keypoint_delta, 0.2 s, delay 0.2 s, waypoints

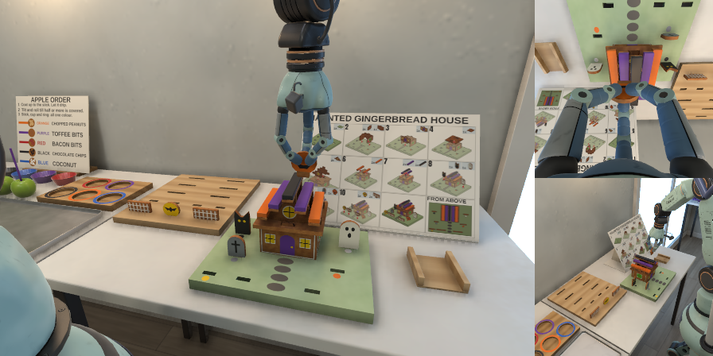R 63 147 508, 2 100 9, -69 -5 72, 9, tips 0 -12 145, 11 5 145, -12 7 146. Base. Camera 373, -1 34 94, 100 2 0

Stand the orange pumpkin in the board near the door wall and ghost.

R552553442498500505510502492t500504498i495501498m508494495 B501500500
